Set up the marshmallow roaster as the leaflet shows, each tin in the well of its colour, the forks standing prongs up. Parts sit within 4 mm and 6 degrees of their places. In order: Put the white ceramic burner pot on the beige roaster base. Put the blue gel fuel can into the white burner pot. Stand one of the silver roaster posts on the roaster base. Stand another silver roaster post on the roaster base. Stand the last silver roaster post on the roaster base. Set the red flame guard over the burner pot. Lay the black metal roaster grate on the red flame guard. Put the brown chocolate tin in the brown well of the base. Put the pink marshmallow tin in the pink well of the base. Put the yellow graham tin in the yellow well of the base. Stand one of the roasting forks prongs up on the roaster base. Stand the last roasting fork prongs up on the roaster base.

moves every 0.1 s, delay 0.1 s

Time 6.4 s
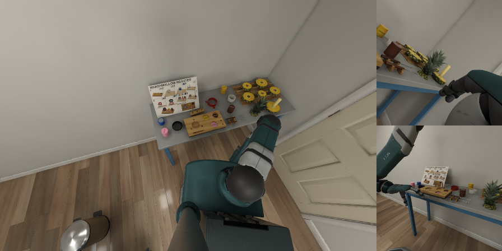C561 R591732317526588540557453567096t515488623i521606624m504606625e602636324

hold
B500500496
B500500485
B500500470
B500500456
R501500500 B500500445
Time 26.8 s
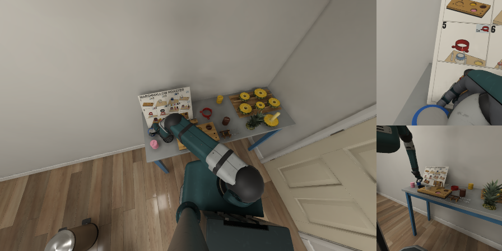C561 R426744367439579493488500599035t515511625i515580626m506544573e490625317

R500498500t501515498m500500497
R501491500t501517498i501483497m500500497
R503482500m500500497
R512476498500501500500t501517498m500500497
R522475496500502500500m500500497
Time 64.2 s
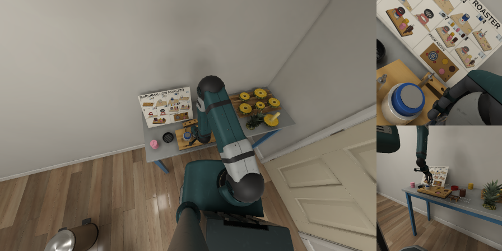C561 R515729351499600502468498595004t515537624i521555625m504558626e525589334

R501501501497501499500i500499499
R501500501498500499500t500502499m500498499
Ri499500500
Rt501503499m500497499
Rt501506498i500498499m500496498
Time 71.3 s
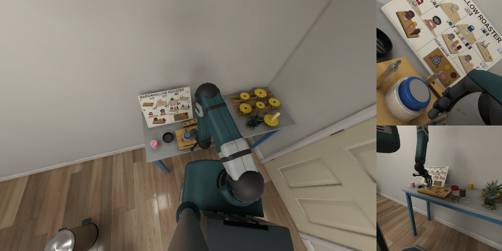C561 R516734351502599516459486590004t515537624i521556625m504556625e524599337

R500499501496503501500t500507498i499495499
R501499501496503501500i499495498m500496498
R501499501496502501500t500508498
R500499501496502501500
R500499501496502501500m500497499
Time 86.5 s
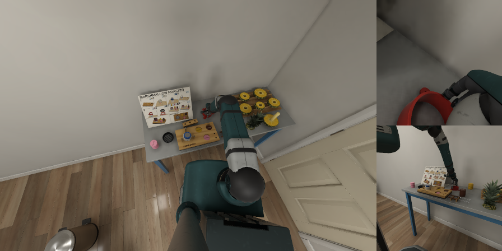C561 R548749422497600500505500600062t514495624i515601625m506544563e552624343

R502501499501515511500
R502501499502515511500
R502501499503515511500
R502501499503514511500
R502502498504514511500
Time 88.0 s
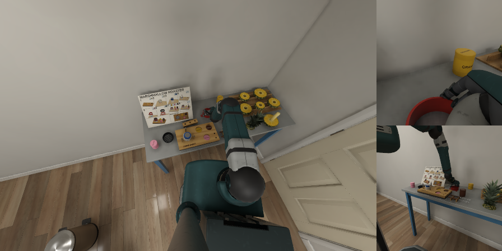C561 R548748422455581537564500577062t515496625i516600626m506545562e554627342

hold
hold
R501502499501501501500
R501502499501502502500
R500502499502502502500
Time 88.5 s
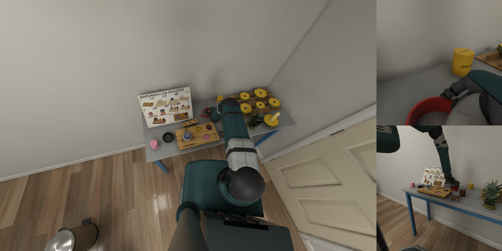C561 R549748422455580539565500576062t516496625i516600626m506545562e555628342

R500502499502502502500
hold
R500502500
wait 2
Rt500517502i499483503
R500501500t500518502i499482503
R499493499t500519502
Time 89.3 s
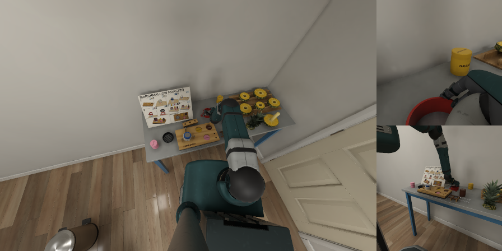C561 R548748422454578541566500575061t516496625i516600626m506545562e554628342

R498482497i499482503
R493470491500499500500
R486464482500497500500t500515501i500484502
R478466473500496500500t500506499i501494500
R473470467499495500500i500496500
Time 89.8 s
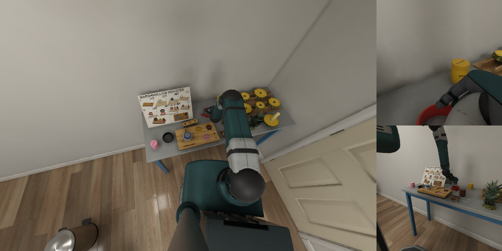C561 R543734414452578540564500577032t516515627i516581629m506545562e552611343

R470473463499494500500t499486498i499514497m500499512
R469475462500494500500t499491498i499515497
R474482469500494500500t499495498
R485492484t500500499i500502499m500500503
Rt500505500i500497500
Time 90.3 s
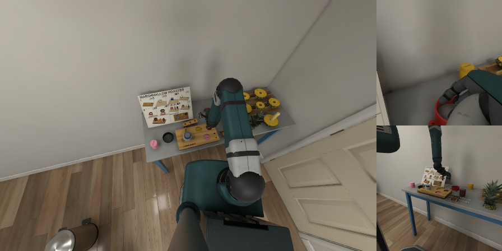C561 R532723398450579536557500582045t515509624i515594626m506544574e545597341

R497500500t500506500i500496500
Rt500505500i500497500
Rt500503500i500497500
Rt500503500i500497500
Ri500497500
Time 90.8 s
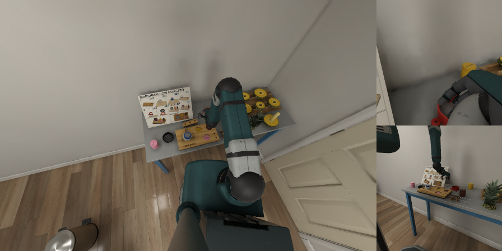C561 R531723398449579535557500582036t515515624i515588626m506543574e545597340

Ri500497500
Rt500502500i500497500
Rt500502500i500496500
Rt500503500i500496500
Rt500497500i500496500
Ri500496500
Ri500495500
Ri500495500
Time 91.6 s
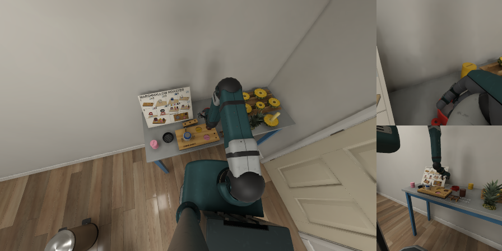C561 R531723398449579535557500582032t515514624i515579626m506543574e545597340

Ri500495500
Ri500494500
Ri500494500
Ri500494500
Ri500494500
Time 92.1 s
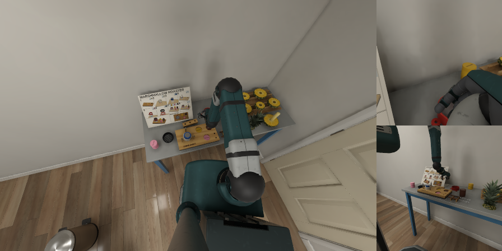C561 R531723398449579535557500582028t515514624i515571626m506543574e545597340

Ri500493500
Ri500493500
Ri500493500
Ri500493500
Ri501493500
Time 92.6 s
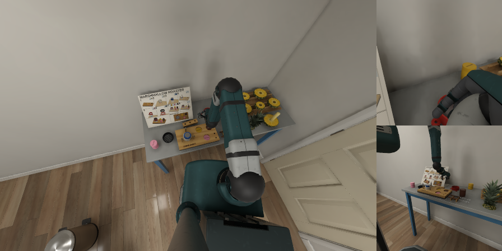C561 R531723398449579535557500582023t515514624i515561626m506543574e545597340

Ri501493500
Ri501493499
Rt501506500
Rt501514499i502490496m500500498
Rt500508500i500498500m499500500
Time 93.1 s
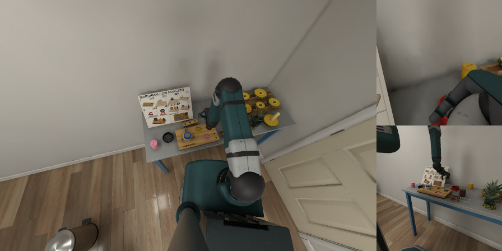C561 R531723398449579535557500582013t516519624i517551625m506543574e545597340

Rt500506500m500500501
Rt499505500m500500501
hold
Rt500506500
Rt500506500
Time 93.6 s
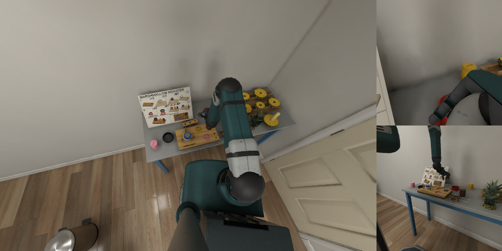C561 R531723398449579535557500582004t515528624i517551625m506543574e545597340

Rt500506500
Rt500505500
Rt500496500i499512500
Rt500482500i499525500
Rt500473500i499533500
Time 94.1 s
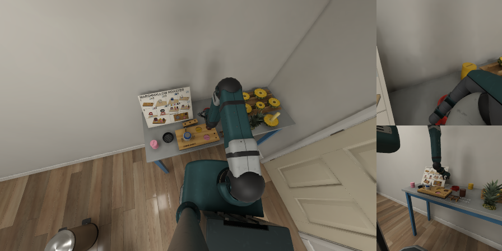C561 R531723398449579535557500582009t515528624i516560626m506543574e545597340

Rt500464500i498532501
Rt500471499i499533498
hold
Rt500491498i501513497
hold
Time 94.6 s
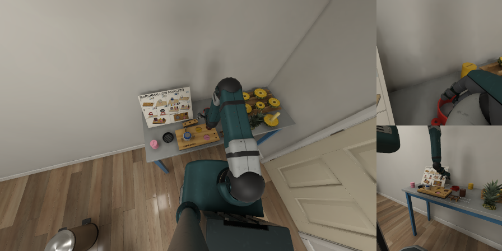C561 R531723398449579535557500582069t515490624i515605624m506543574e545597340

hold
R507503503500501500500
R515506507500503499500
R524511512499504499500
R531514515499505499500
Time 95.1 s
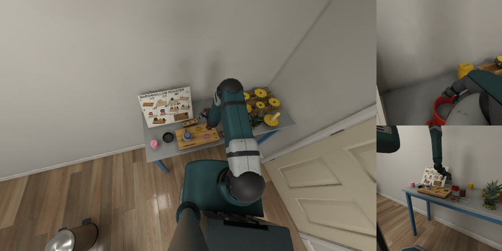C561 R537726401451579537560500580072t515488623i515606624m506543574e548599341

R536516518499506498500
R539517519498506498500
R539517518499506498500
R536515517499505499500
R529512513499504499500
